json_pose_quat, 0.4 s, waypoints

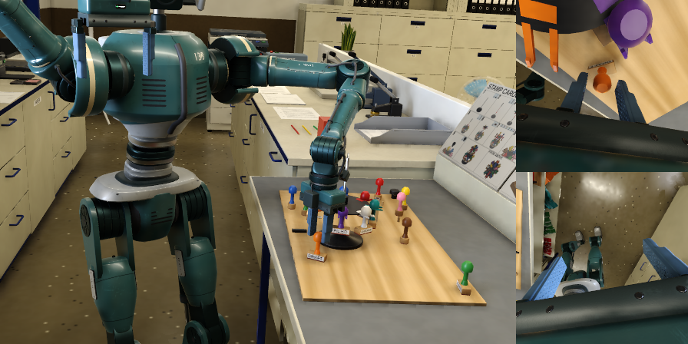R 388 -269 480, 0 0 -100, 0 -100 0, 110. L 424 223 76, 0 0 -100, 100 -4 0, 40. Base. Camera 1334 -678 621, -75 58 -30, 60 80 5
{"right": {"position": [0.388, -0.269, 0.480], "rotation": [0.000, -1.000, 0.000, 0.000], "gripper": 0.110}, "left": {"position": [0.424, 0.223, 0.076], "rotation": [0.000, 0.720, 0.694, 0.001], "gripper": 0.040}, "base": [0.000, 0.000, 0.000]}

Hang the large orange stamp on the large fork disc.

{"left": {"gripper": 0.000}}
